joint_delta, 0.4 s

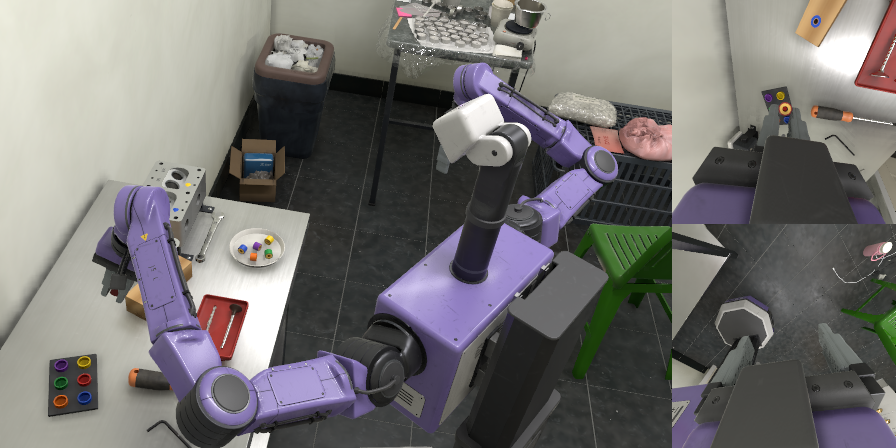R joints 77 99 133 122 -9 -150 89, 332 -423 135, 0 0 -100, 0 -100 0, 94. L joints 153 70 49 101 -44 -117 1, 497 425 176, 27 16 -95, -84 -45 -31, 17. Torso joints 610. Camera -304 906 1140, 44 -61 -66, -76 -65 10

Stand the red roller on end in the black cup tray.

R500500500500500499501500 L490610457438490529517496
